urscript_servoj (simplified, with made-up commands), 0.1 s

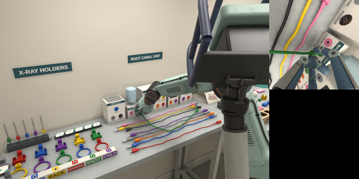R joints -16 7 94 -27 30 33, 624 115 41, 62 -1 -78, 78 0 62, 20, tips 0 28 102, 12 -2 143, -13 -2 143. Torso joints 20. Base. Camera -197 583 553, 83 -44 -36, -47 -88 -2
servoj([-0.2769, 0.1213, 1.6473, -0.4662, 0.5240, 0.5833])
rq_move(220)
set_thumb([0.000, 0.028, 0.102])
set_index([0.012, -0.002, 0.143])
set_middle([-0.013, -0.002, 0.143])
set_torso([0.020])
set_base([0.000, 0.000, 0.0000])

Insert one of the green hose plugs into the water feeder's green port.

servoj([-0.2711, 0.1417, 1.6152, -0.4500, 0.5303, 0.5641])
rq_move(246)
set_index([-0.006, -0.002, 0.135])
set_middle([0.006, -0.003, 0.135])
